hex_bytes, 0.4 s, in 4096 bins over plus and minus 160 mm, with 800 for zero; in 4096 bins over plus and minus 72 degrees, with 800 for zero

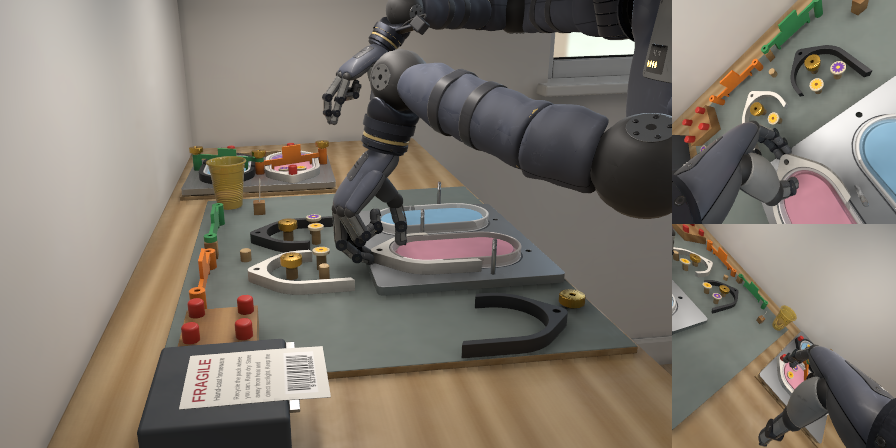R 40 214 1250, 0 100 -1, -93 0 -35, 96, tips 15 -11 123, 24 104 125, 7 104 125, -10 40 66, -21 39 59. L 54 313 802, 39 92 4, 92 -39 9, 34, tips 15 -22 124, 24 -71 125, 6 -71 126, -10 -40 66, -22 -39 59. Base. Camera 360, -1 33 94, 100 3 0

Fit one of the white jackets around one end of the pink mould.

800800800800800800000800800800800800800800800800800800800800800800800816797800800800A34800800800800800800800800800800800800800800800800800800
